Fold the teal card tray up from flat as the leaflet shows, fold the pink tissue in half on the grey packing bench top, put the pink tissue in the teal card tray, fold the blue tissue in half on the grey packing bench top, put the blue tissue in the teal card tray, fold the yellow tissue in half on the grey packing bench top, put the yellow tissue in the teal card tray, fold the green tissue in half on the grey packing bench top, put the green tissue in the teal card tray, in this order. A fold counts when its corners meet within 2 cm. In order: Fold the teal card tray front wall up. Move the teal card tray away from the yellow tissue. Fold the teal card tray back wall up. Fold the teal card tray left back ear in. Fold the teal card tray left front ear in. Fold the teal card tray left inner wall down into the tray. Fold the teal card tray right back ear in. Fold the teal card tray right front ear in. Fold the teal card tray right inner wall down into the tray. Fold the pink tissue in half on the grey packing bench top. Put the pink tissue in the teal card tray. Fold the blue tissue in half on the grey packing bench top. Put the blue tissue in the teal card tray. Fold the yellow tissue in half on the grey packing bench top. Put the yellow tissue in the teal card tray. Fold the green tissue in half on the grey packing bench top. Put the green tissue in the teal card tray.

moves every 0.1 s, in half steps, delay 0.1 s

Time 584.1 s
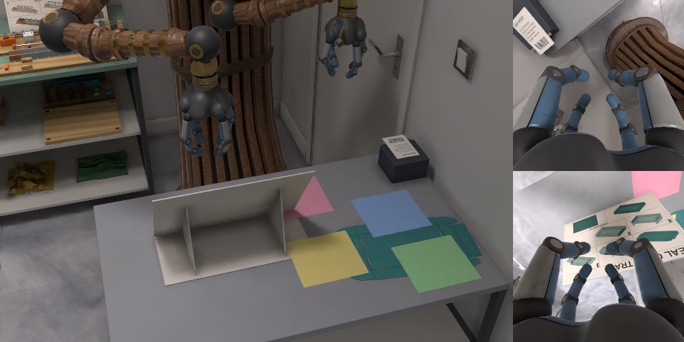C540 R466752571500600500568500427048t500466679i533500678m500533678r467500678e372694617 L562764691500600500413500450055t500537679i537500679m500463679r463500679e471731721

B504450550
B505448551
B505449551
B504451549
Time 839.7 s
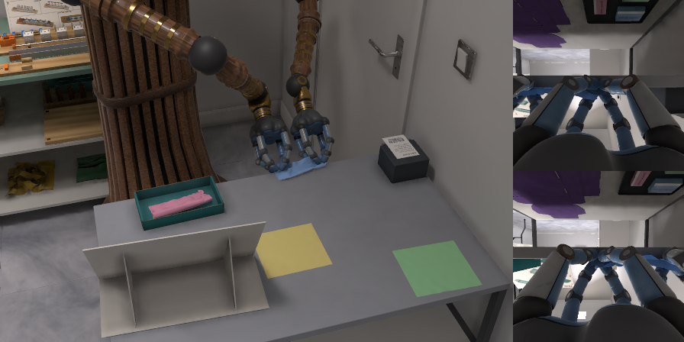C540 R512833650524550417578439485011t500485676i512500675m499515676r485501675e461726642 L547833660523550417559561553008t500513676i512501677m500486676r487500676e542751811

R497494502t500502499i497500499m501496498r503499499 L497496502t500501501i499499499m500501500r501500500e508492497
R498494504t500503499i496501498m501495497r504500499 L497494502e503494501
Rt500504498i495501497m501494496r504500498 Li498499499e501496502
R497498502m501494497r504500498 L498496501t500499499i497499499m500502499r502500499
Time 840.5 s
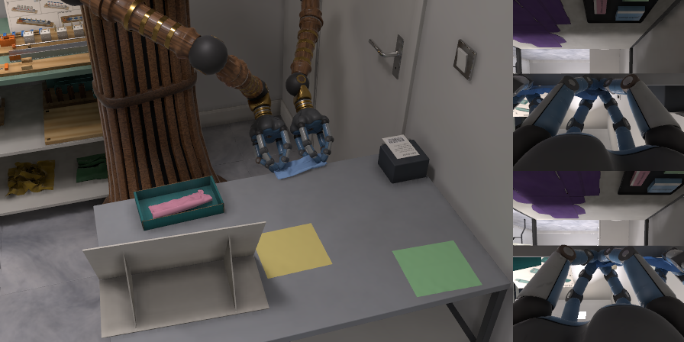C540 R512832651524550417578439485007t500487676i511499675m499513676r487500675e461726642 L547832661523550417558561553008t500514677i512501677m500486677r487500677e543749811

hold
Lt500498499m500503498
Lt500498499i495499498m500504498r504500498
Lm500505498
Lt500497499
Li495499497r505500498
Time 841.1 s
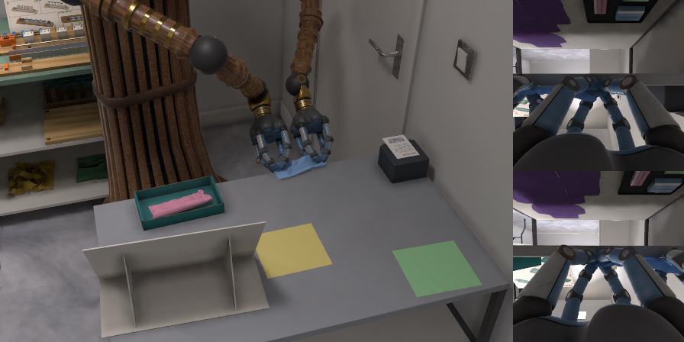C540 R512832651524550417578439485007t500486676i511499675m499513676r486500675e461726642 L547832661523550417558561553007t500513677i512502677m499487677r488500677e543749811

Li494498497
Lt500497498m501506497r506500497
hold
Lt500496498i493499496
hold
Lm501507496r506500496
Lr507500496
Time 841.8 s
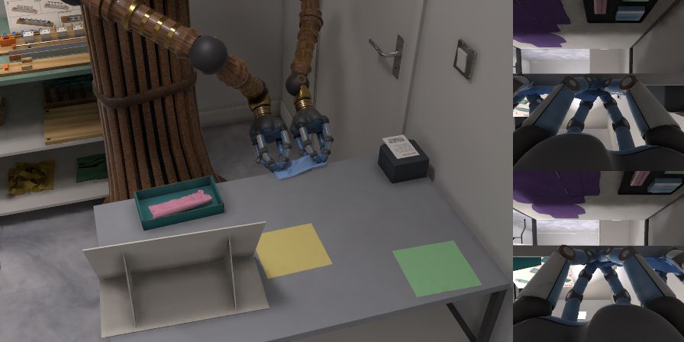C540 R512832651524550417578439485007t500486676i511499675m499513676r486499675e461726642 L547832661523550417558561553007t500513677i512502677m499487677r488500677e543749811

Lt500496498i492498496
hold
Lm501508496
hold
Lt500495498r508501496
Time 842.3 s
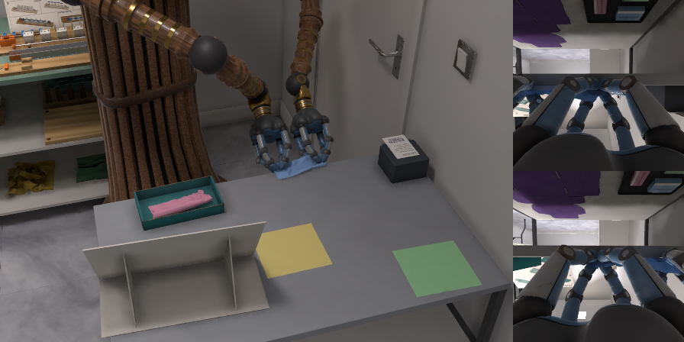C540 R512832651524550417578439485007t500486676i511499675m499513676r486499675e461726642 L547832661523550417558561553006t500513677i511502677m499487677r488499677e543749811

Lt500495497i491498495
Lm501509495
Lt500495497r509501495
hold
Li490498495
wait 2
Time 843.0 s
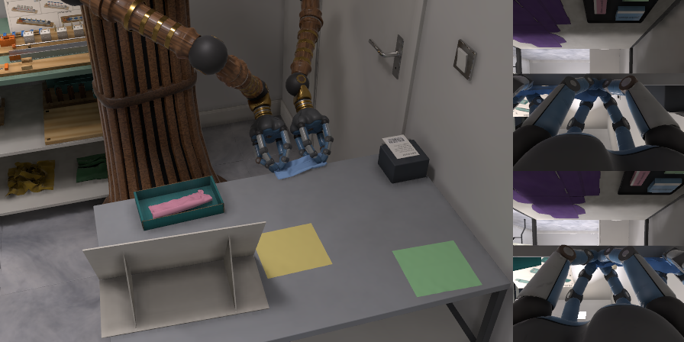C540 R512832651524550417578439485007t500486676i511499675m499513676r486499675e461726642 L547832661523550417558561553006t500512677i511502677m499487677r488500677e543749811

hold
hold
hold
hold
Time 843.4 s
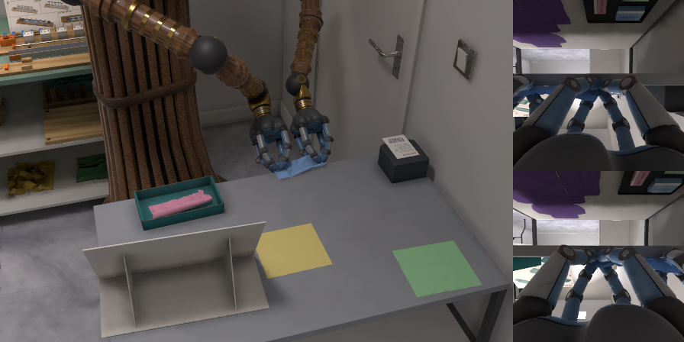C540 R512832651524550417578439485007t500486676i511499675m499513676r486499675e461726642 L547832661523550417558561553006t500512677i511502678m499487677r488500677e543749811

hold
hold
hold
hold
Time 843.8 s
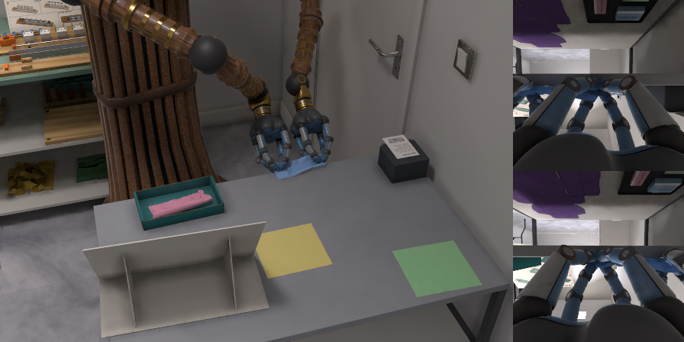C540 R512832651524550417578439485007t500486676i511499675m499513676r487500675e461726642 L547832661523550417558561553006t500512677i511502678m499487677r488500677e543749811

hold
hold
hold
hold
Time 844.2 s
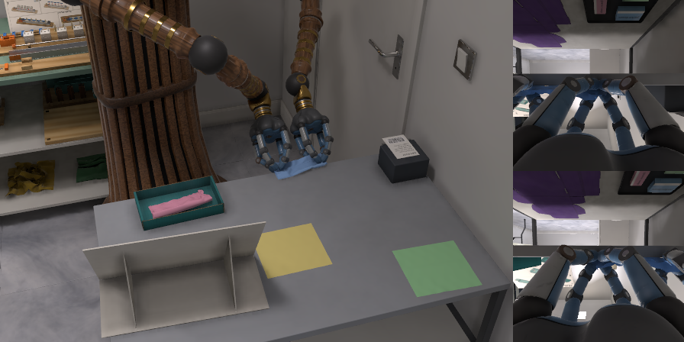C540 R512832651524550417578439485007t500486676i511499675m499513676r487500675e461726642 L547832661523550417558561553006t500512677i511502678m499487677r488500677e543749811

hold
hold
hold
hold
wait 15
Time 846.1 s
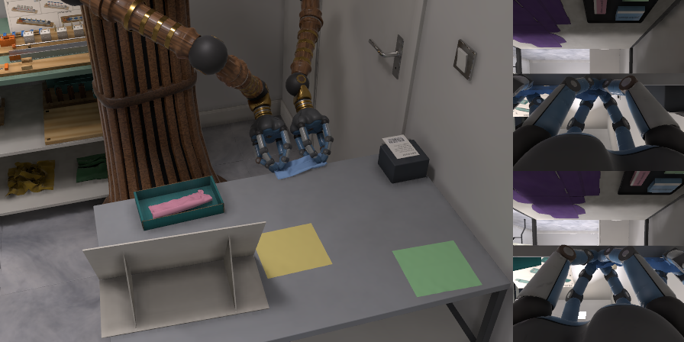C540 R512832651524550417578439485007t500486676i511499675m499513676r487500675e461726642 L547832661523550417558561553006t500512677i511502678m499487677r488500677e543749811

hold
R497496499 L498496501
R499484498506500501500 L498486501504500502500
R499468498512500504500 L497472499512500504500
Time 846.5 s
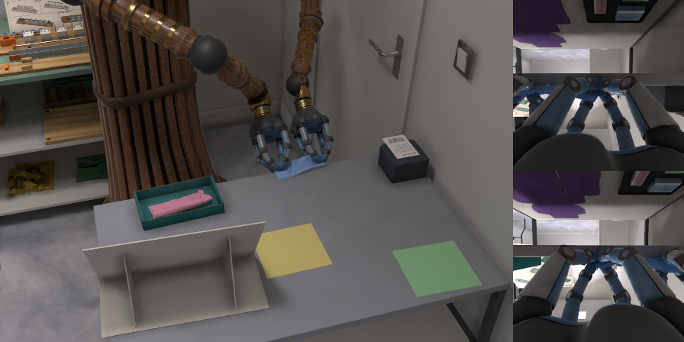C540 R512832651524550417578439485007t500486676i511499675m499513676r487500675e461726642 L547832661523550417558561553006t500512677i511502678m499487677r488500677e543748811

R500454493521502505500 L500456493522500507500e592410444
R499446488527502508500 L501444487527500508500e597396429
R493436483523502506500e476436434 L490436482523502506500e573414440
R481434479512502504500e478442447 L476432480513502501500e544444458
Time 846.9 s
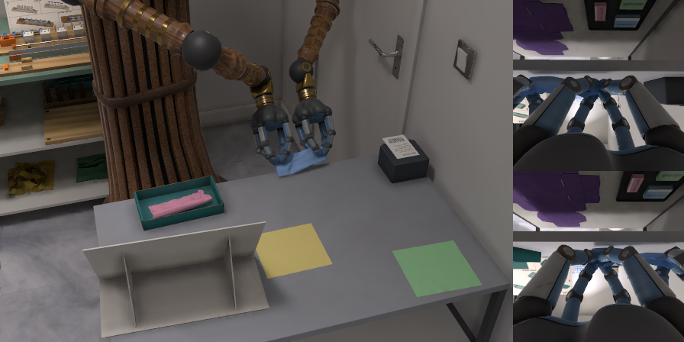C540 R512824650521563425580445477007t500486676i511498675m499513676r487500674e458716631 L547824660521562425556556562005t500512677i511502678m499487677r489499677e560732801

R465440478506502501500e476454454 L464438476506502501500e532466459
R452450472503502501500e470464453 L454448468506502501500
R445462465504502502500e465466449 L445462462
R441470463504504502500e462472451 L441470460504502499500
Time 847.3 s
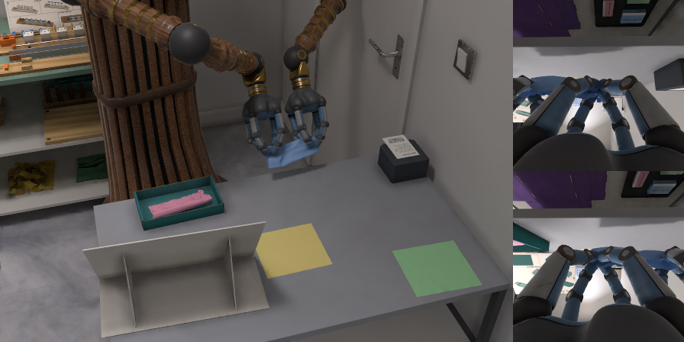C540 R506811645520568429581448472007t500487676i511499675m499513676r487500674e452705619 L540811655519568429556552565006t500512677i511502678m498487677r489499677e568723790

R439476464504504502500e460474452 L438476463504502499500
R437478465503504501500e459476455 L435476462503502501500
R435484465503504501500e458478456 L436484464504502502500
R436484466504504502500 L437482461506502501500
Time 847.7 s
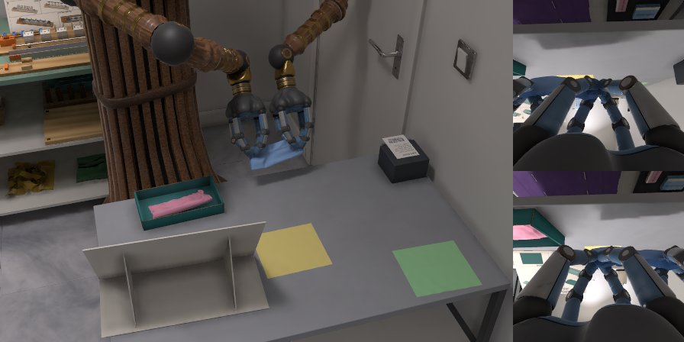C540 R491805636518571432580449469007t500487676i511499675m499513676r487500674e442699608 L526806645517570431557550565006t500512677i511502678m498487677r489499677e572726776

R435488465504502502500 L434486460504502499500
R433490463504502502500e450480459 L434488460503502501500
R433490463504504502500e448478460 L433490463504502502500
R435490465503504501500 L435494465506502501500
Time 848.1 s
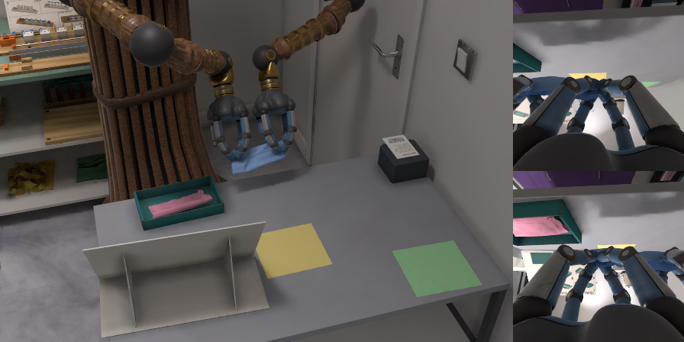C540 R479803629516573434581451466007t500487676i511499675m499513676r487500674e431694598 L514803637516573433557548566006t500512677i511502678m499487677r489499677e573733758

R435496465504504502500e443482464 L435494462504502499500e488526409
R435498465504502502500e443478466 L434496460504502499500e485528408
R435496465506502501500e439478467 L434496460503502501500e479528413
R433498466e437480468 L432498462504502502500
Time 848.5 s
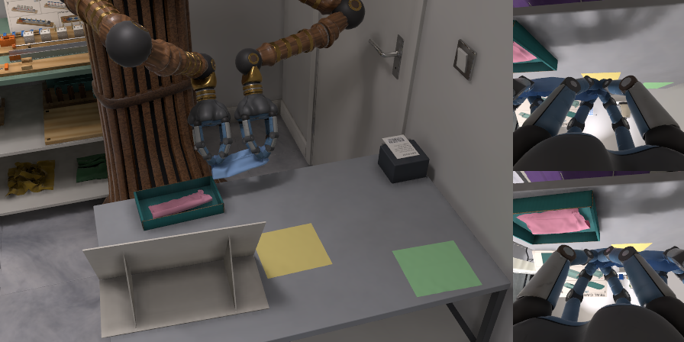C540 R463802620514575436580453463007t500487676i511499675m499513676r487500674e419689590 L498802628514576436558546567006t500512677i511502677m499487677r489499677e570739739

R433498466503504501500e435482469 L433498463504502499500
R433500463504504502500e432478472 L433500463504502499500
R435502465506502501500e430478475 L435500462503502501500
R433504466506502501500e416490473 L435502462504504502500
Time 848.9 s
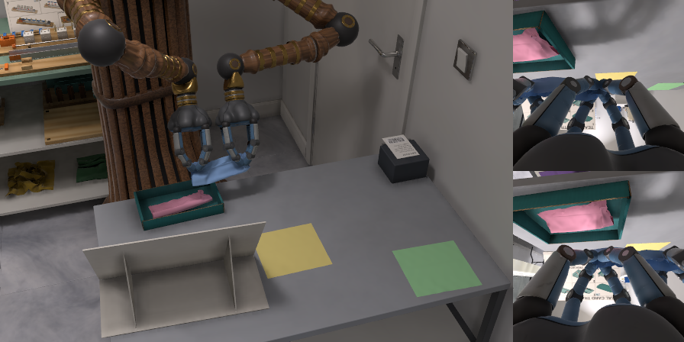C540 R449802613512578438580455460007t500487676i511499675m499513676r487500674e405685584 L484803620513578438559544568006t500512677i511502677m499487677r489499677e564745720

R435502465504502502500e396508469 L433504463504504502500
R433506463504502502500e384520473 L433506463503502501500m501510495
R433508463504504499500e383522481 L435506462503502501500
R433508466504504499500e379518486 L435506462504502499500
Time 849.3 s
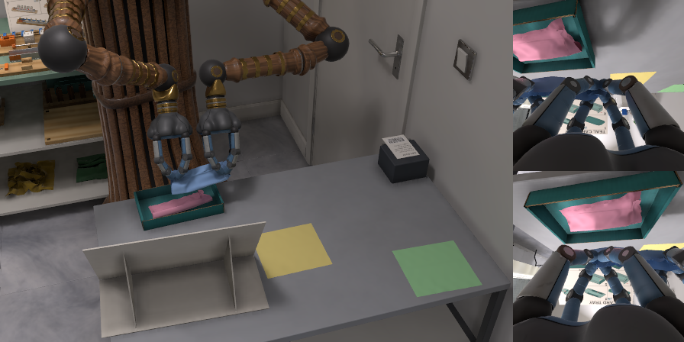C540 R434804605510580441580458457007t500487676i511499675m499513676r487500674e383686578 L469804611511580441560542568006t500512677i511501678m499487678r489499677e554750704

R436510466503502501500e381518492 L436510464506502501500
R440512469503502501500e388516499 L440512466504502502500t500494497
R462508480e426510502 L461506478
R487502495e471502500
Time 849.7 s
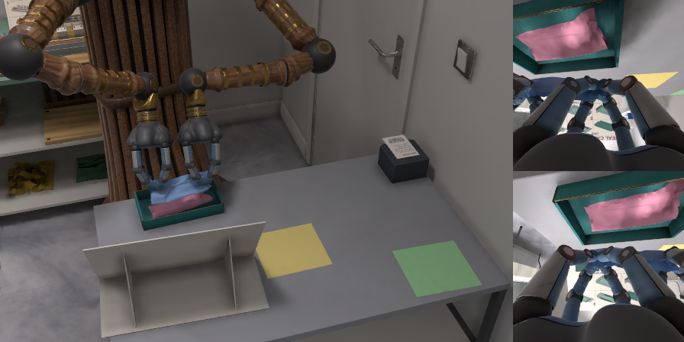C540 R421807597509582443579459454007t500487676i511499675m499513676r487500674e358689576 L456807603509582444561540569006t500512677i511501678m499487678r489499677e543752690

Re497500499
L505500504
hold
hold
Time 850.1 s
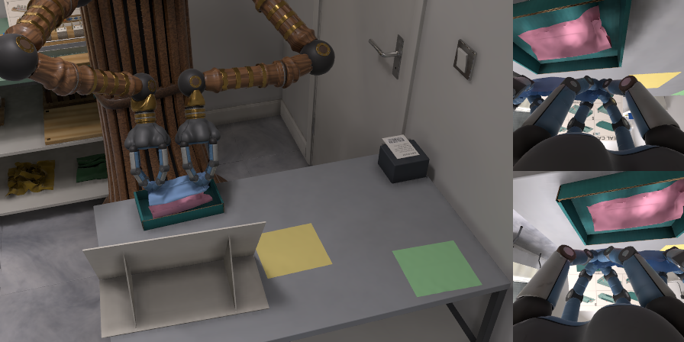C540 R421807597509582443579459454007t500487676i511499675m499513676r487500674e354690576 L456807603509582443560541569006t500512677i511501678m499487678r489499677e542753689

hold
hold
hold
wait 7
R504516502500496500500 L503516505500498500500
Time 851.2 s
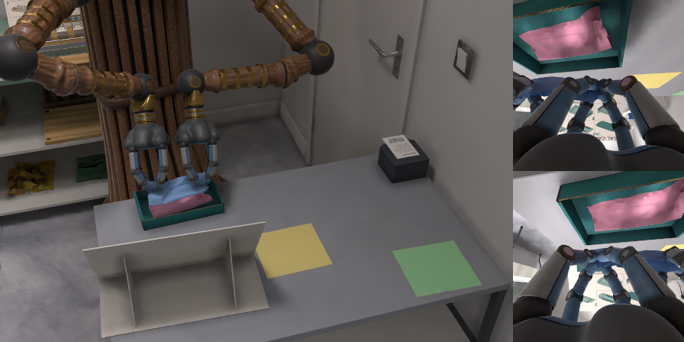C540 R420807597509582443579459454007t500487676i511499675m499513676r487500674e354690576 L456807603509582443561541568006t500512677i511501678m499487678r489499677e542753689

R505534504500494500500e486544500 L504536509500496500500e496508508
R502546503e472568505 L503546508500496500500e493518515
R499550503500498500500e482564505 L501548504e491522516
R500544507e495548503 L497544507e495520513
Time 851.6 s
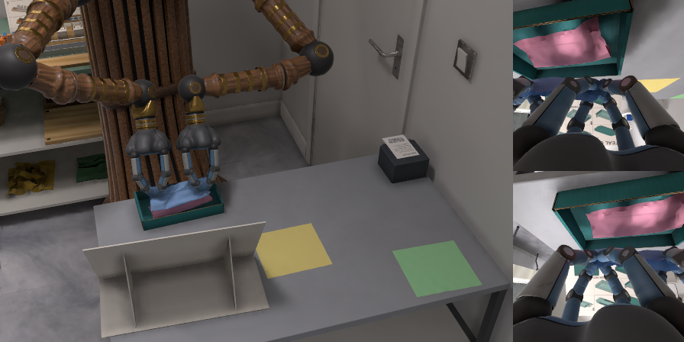C540 R421812597511582443580459456007t500487676i511499675m499513676r487500674e352699577 L456812604510582444559540570006t500512677i511501678m499487678r489499677e541756691

R500534510e487548506 L500536510e498514511
R499526513e478548510 L501526512e498510511
R499518513e480542509 L499518513e498508508
R498512511 L498510511e499506506
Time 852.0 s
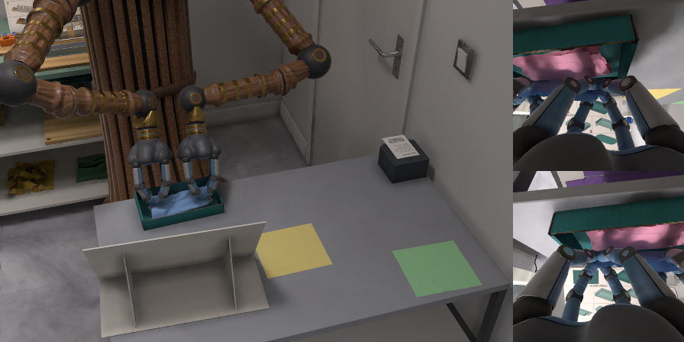C540 R421822598511582444580459456007t500487676i511499675m499513676r487500674e349710578 L456822605510582444559540570006t500512677i511501678m499487678r489499677e540759694

R498506508 L498508508e499504503
hold
R501500502
hold
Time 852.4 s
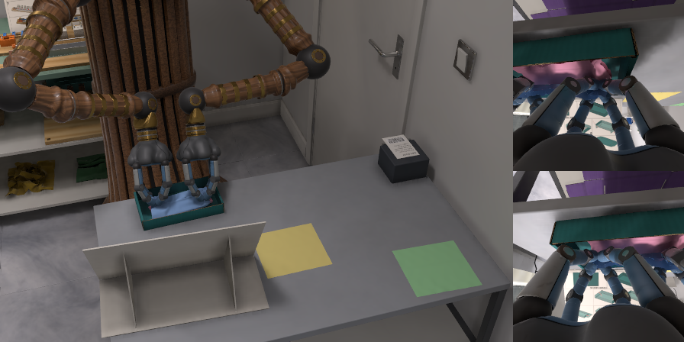C540 R421823600511582444580459456007t500487676i511499675m499513676r487500674e348713579 L456824606510582444559540570006t500512677i511501678m499487678r489499677e540760694

hold
R499498503
hold
R501498504 L502498503
R503498505 L503498505
hold
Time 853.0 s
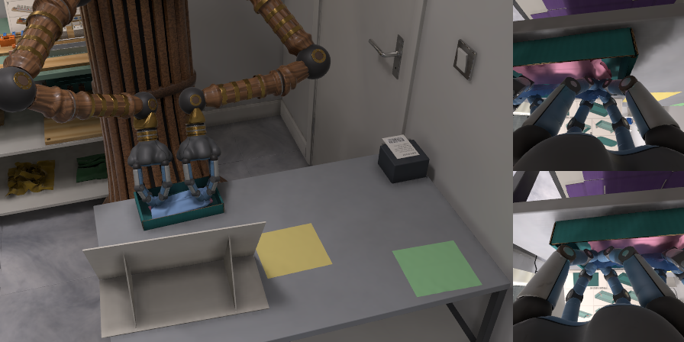C540 R421824600511582444580459456007t500487676i511499675m499513676r487500674e348714579 L456824606510582444559540570006t500512677i511501678m499487678r489499677e540760695

hold
hold
hold
R497498499503500501500 L499498498503500501500t500495497i491499494
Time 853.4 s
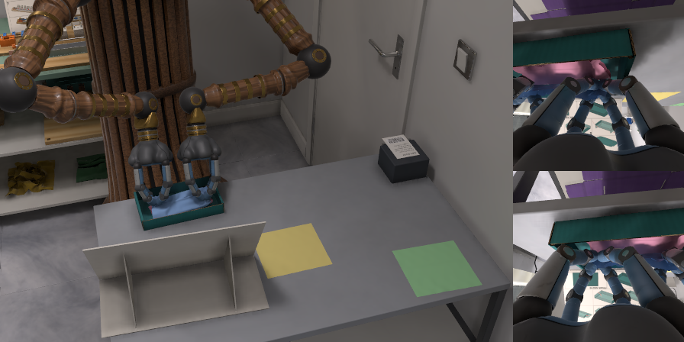C540 R421824600511582444580459456007t500487676i511499675m499513676r487500674e348714579 L456824607510582444559540570006t500512677i511501678m499487678r489499677e540760695

R495498496506500501500t500495501i504501501m501502500r495500501 L498498497506500501500t500503499i501499497m501501497r499501498
R497498495514498503500t500484502i517501503m501515502r483500503 L496496501511498502500t500515501i516498500m501486500r484501501
R496498498521496505500t500484502i525501504m501523503r477500505 L497496507519496504500t500523502i525498502m501477502r475501503
R497496502526494506500t500483502i521501503m500520503r481500504 L496496512526494506500t500520502i523499503m500478503r477500503
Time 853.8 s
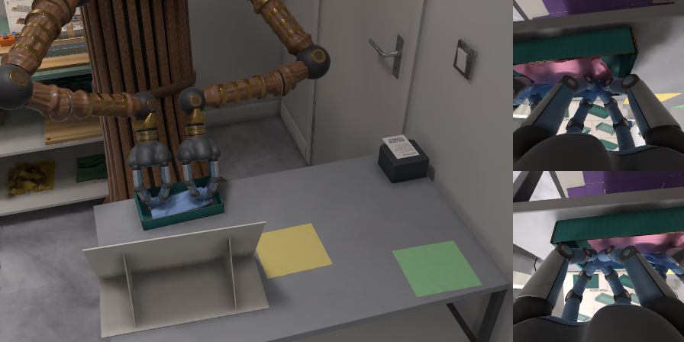C540 R420824600510584446581461455011t500484676i513499675m499514676r485500675e345710579 L456824606510584447559538571009t500514677i512501676m500486677r488500676e539760693

R496496505529492507500 L495498518529490507500
R493496507532490507500t500493501r496500500e486432497 L494496523532488507500
R494494509535488508500t500496501i502500500m500502500 L496494527533490509500t500503500
R496486508533488509500 L494488526530490508500
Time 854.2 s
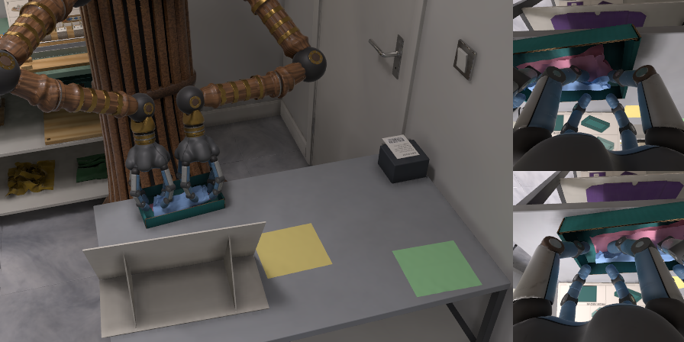C540 R419824601508594467585476453053t500464679i536500679m500536679r464500679e341699578 L454824610509594468551523583054t500537679i537500679m500463679r463500679e536760689

R500476507527490508500 L495480521527492508500t500500499e488494479
R502458503521494505500t500501500 L496460512522494507500t500499500e495482475
R500440500518496505500 L503440505515496504500
R496428498 L507428503
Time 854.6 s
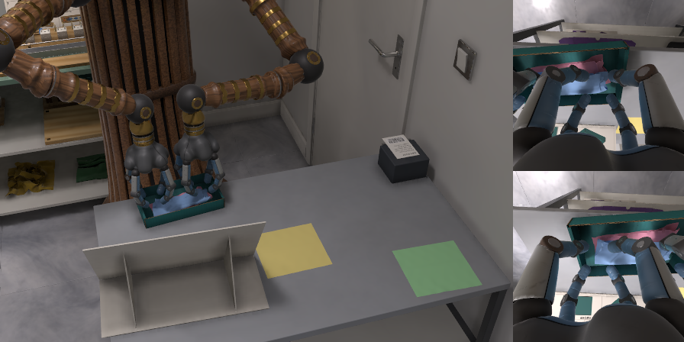C540 R418819602504599487589490456056t500462679i537500679m500537679r463500679e341684578 L453819615504599488545509589055t500538678i537500679m500463679r463500679e534758685

R492428496e489428515 L511430502503500501500
R493454497e495452511 L509456503
L504484502
R499500503
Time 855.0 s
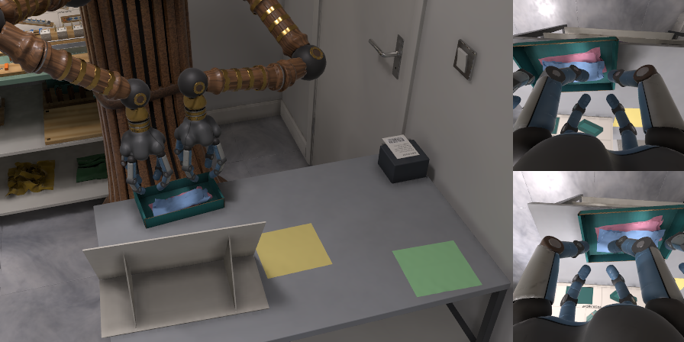C540 R417806601504600491590493456055t500463679i537500679m500537679r463500679e339669581 L454806615503600491545507589055t500537679i537500679m500463679r463500679e535754682

hold
hold
hold
R498514521504494502500 L496514522504494502500e513484498
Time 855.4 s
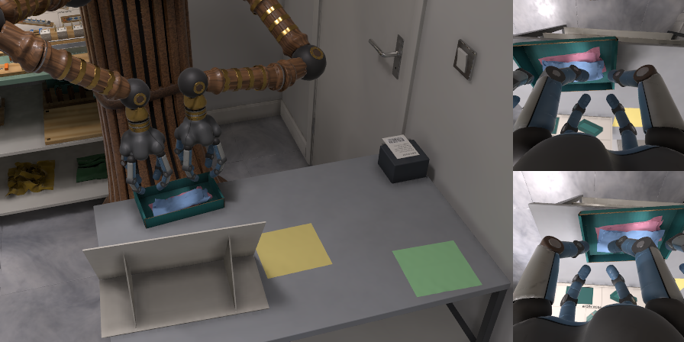C540 R417806601503600491590493456055t500463679i537500679m500537679r463500679e339669581 L455806615503600492545506589055t500537679i537500679m500463679r463500679e535753682

R493530539507490503500 L492532544507488503500e516488506
R483534560504492502500 L482536566e508514522
R472532580 L471532581501498502500e500532532
R466528589497500499500 L467528586497500499500e498534533
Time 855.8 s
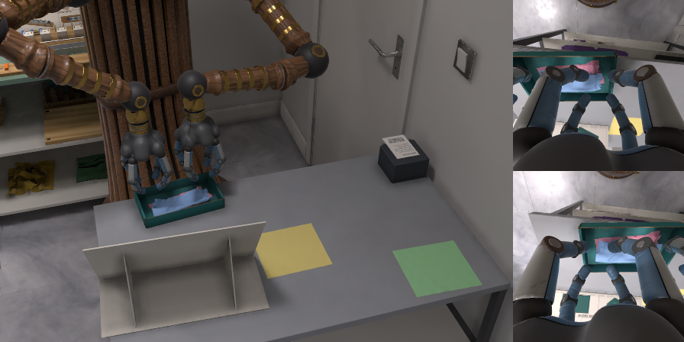C540 R415811609502600495592496461055t500463679i537500679m500537679r463500679e340675580 L453811623502600495540504592055t500537679i537500679m500463679r463500679e537753684

R466528584493500497500 L467528583493500497500e498530528
R473534570488500496500 L473534570489500495500
R480540552484500494500 L480538552485500493500
R489544534481500494500 L488544532483500492500
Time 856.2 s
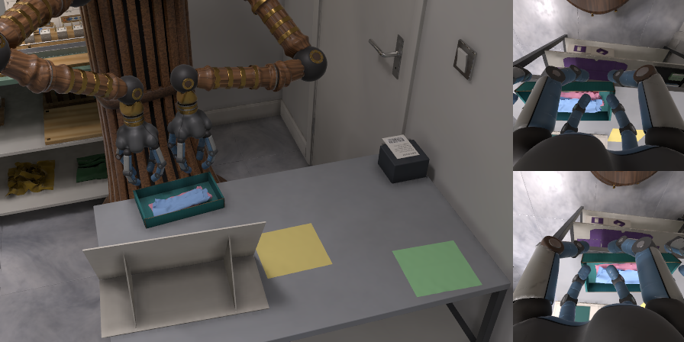C540 R408818626504599490592492461055t500463679i537500679m500537679r463500679e338691579 L446818640504599489540508591055t500537679i537500679m500463679r463500679e537760691

R497544517480500492500 L494546516483500492500
R503530501 L503530501489500495500
R506512488 L506512488
R508502487498502501500 L510502486498502501500
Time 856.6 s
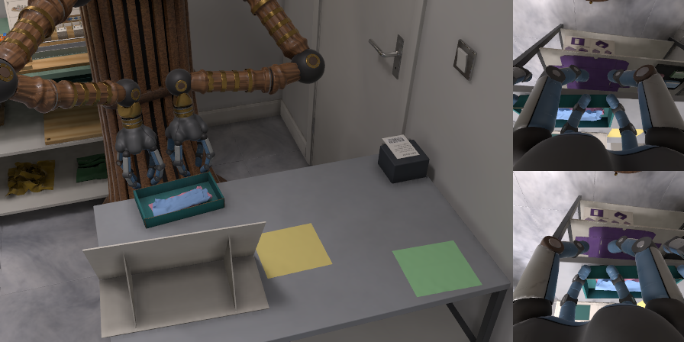C540 R407827629509597478591483463055t500463679i537500679m500537679r463500679e337708580 L444827644509597478540517590055t500537679i537500679m500463679r463500679e536763693

R507500493 L509498489
R507498495500504500500 L509496489500506500500
R508498494500508500500 L511498485500508500500
R510498493500508500500e507502500 L513500484500508500500
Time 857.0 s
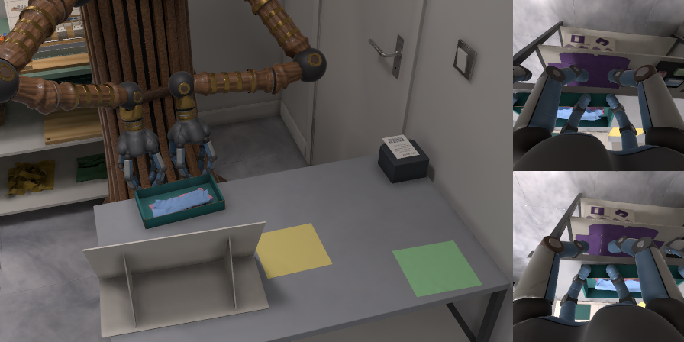C540 R409827627508597478590483461055t500463679i537500679m500537679r463500679e338708580 L446827640509597477542517589055t500537679i537500679m500463679r463500679e537762693

R510498493500508500500e510502500 L515500483500508500500
R508498494499508498500e504500499 L513498484500508500500
R508500497499506498500e504502499 L511498488500506500500
R506498498500504500500e504500499 L507498493498504501500
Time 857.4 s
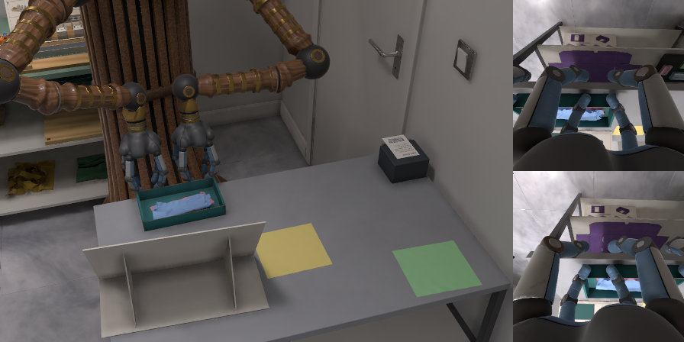C540 R411827625507597477588483455055t500463679i537500679m500537679r463500679e339708580 L449827636508597477548517586055t500537679i537500679m500463679r463500679e540759692

L503498498500502500500
R501492504504502502500 L502492506506502501500
R500480510512502504500 L500480510512500504500
R499452506521500505500 L501452504519500506500e502480482
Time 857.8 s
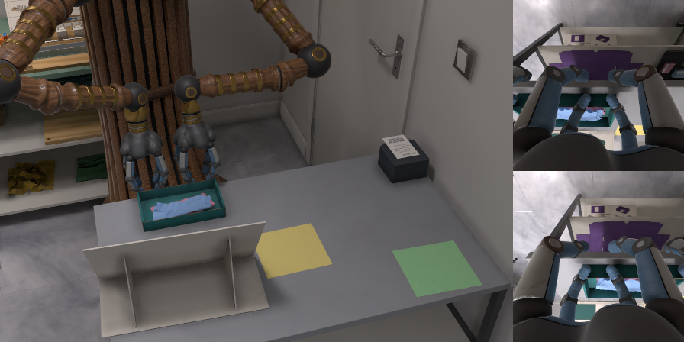C540 R411827624507597477587483453055t500463679i537500679m500537679r463500679e339708580 L450827635507597478549516585055t500537679i537500679m500463679r463500679e540758692

R501432497525498507500 L501432497525500507500e501472470
R503450498518500505500 L501450497518500505500
R503480501
hold
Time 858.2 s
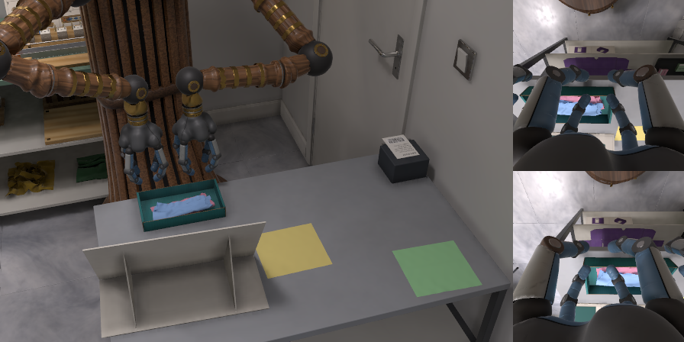C540 R411816625502600492587494451055t500463679i537500679m500537679r463500679e337692579 L450816636502600492549506587055t500537679i537500679m500463679r463500679e540753688

hold
L535484473495522489500
L570470442489546476500
L586474427487554470500e536404463
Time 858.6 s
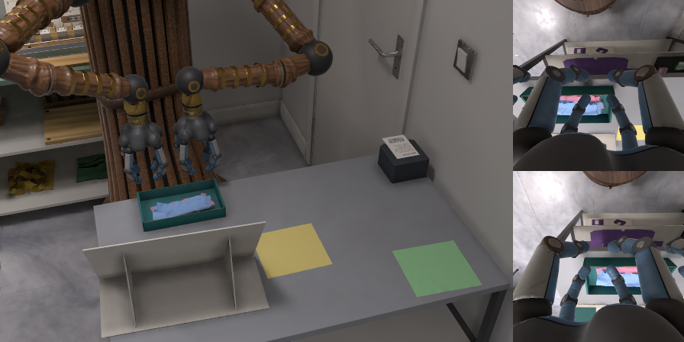C540 R411816625502600493587495451055t500463679i537500679m500537679r463500679e337692579 L453815633505599491555505584055t500537679i537500679m500463679r463500679e542751686

R503498498 L590488426487554470500e533408475
R512492475498500494500 L592494425487554470500e533418487
R525486449497500488500 L590496426487554470500e530424494
R535490437494500485500 L587500426484554470500e530430501
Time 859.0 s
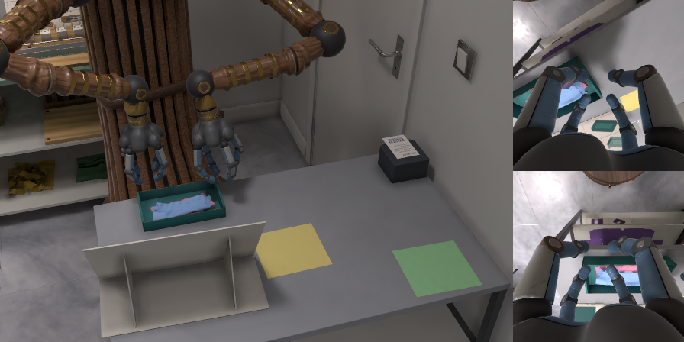C540 R412815622504600493587493451055t500463679i537500679m500537679r463500679e336691579 L472812616520595477584496554055t500537679i537500679m500463679r463500679e549731681

R541498440494500485500 L589502424484554470500e529434507
R548506443494500485500 L590506426485554471500e527440511
R553512447493500483500 L590508423485554471500e523448513
R555516453495500482500 L588512423485554471500e519460514
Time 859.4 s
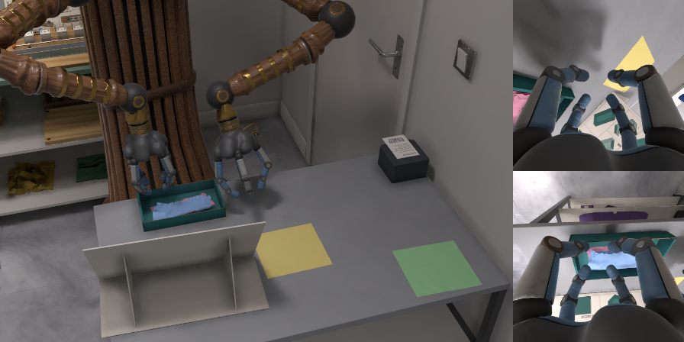C540 R421815608515598489586482451055t500463679i537500679m500537679r463500679e332689581 L492812598527586457596478517055t500537679i537500679m500463679r463500679e555716681

R551518458494500485500 L586516424485554471500e516466513
R529522475495500489500 L580526423485554471500e511478509
R505526494 L570532425485550474500e503498505
R494526502 L541522457490532485500
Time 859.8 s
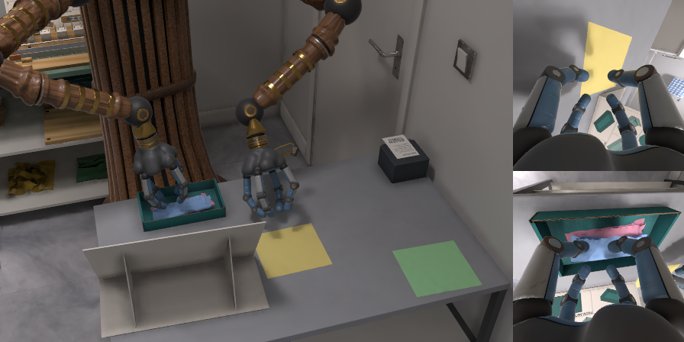C540 R432819599525596486583472452055t500463679i537500679m500537679r463500679e332695581 L510816579524575439588457482055t500537679i537500679m500463679r463500679e558708683

R492522503 L512506489
R492518503
R495512503
R497506502
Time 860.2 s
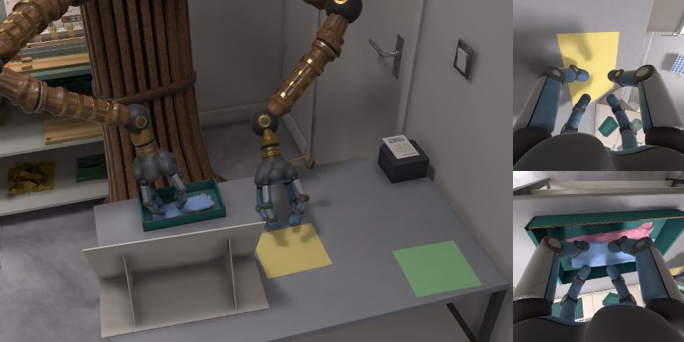C540 R430825599525596485583471452055t500463679i537500679m500537679r463500679e330700582 L515819573520571432582450472055t500537679i537500679m500463679r463500679e558708684

R498500501 L501500502500500500500
R501486502
R502470503
R501452502e505458497
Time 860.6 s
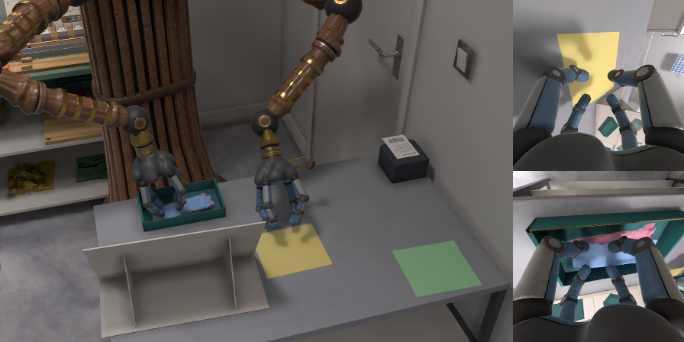C540 R430825599526596485583470452055t500463679i537500679m500537679r463500679e329700582 L515819573520571432582450472055t500537679i537500679m500463679r463500679e558708684

R501444502e507446495
R501460502
hold
hold
